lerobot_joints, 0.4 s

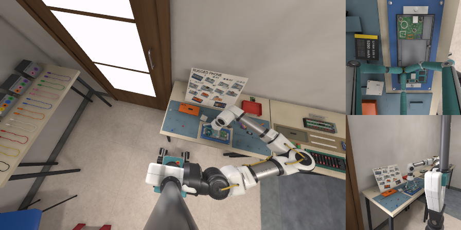R joints 113 71 -117 123 -91 78 86, 398 -271 3, 0 0 -100, -82 57 0, 6, tips 0 -9 167, 9 5 168, -7 4 167. Torso joints 273. Base. Camera 121 -1 949, 36 6 -93, 15 -99 -1
{"j1.pos": 112.9, "j2.pos": 71.0, "j3.pos": -116.5, "j4.pos": 122.7, "j5.pos": -91.1, "j6.pos": 78.4, "j7.pos": 85.6, "grip.pos": 3, "thumb_x.pos": 0.0, "thumb_y.pos": -9.0, "thumb_z.pos": 167.4, "index_x.pos": 9.5, "index_y.pos": 4.9, "index_z.pos": 167.9, "middle_x.pos": -7.2, "middle_y.pos": 4.4, "middle_z.pos": 167.3, "t1.pos": 273.2, "forward.pos": 0.0, "left.pos": 0.0, "turn_left.pos": 0.0}

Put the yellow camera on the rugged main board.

{"j1.pos": 113.1, "j2.pos": 71.1, "j3.pos": -116.4, "j4.pos": 122.7, "j5.pos": -91.0, "j6.pos": 78.7, "j7.pos": 85.5, "grip.pos": 6, "thumb_x.pos": 0.0, "thumb_y.pos": -11.3, "thumb_z.pos": 167.3, "index_x.pos": 11.1, "index_y.pos": 5.5, "index_z.pos": 167.9, "middle_x.pos": -8.7, "middle_y.pos": 5.3, "middle_z.pos": 167.2, "t1.pos": 273.1, "forward.pos": 0.0, "left.pos": 0.1, "turn_left.pos": 0.0}
